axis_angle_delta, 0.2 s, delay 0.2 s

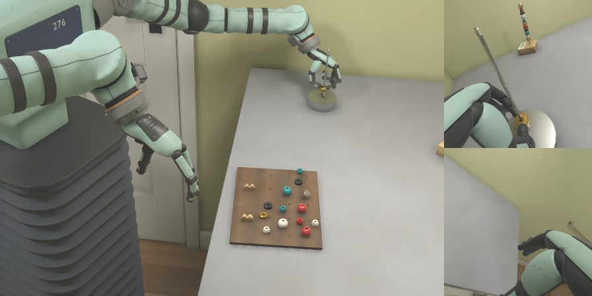R 483 -145 308, 0 0 -100, 100 0 0, 81, tips 13 -10 103, 18 89 104, 3 90 105. L 404 645 50, 17 -40 -90, -92 -39 0, 7, tips 15 -25 90, 15 -52 92, 5 -38 53. Base. Camera 923 -671 875, -44 67 -60, 84 55 0

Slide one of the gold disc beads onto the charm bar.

right position: 0.0 0.0 0.0; rotation: 0.96 0.27 0.04 0.1
left position: 0.0 0.0 -0.1; rotation: 0.92 0.30 0.26 0.2; gripper: 0.3; thumb: 0.0 -0.1 0.0; index: 0.0 0.2 0.0; middle: 0.0 0.0 0.0
base: 0.0 0.0 0.0
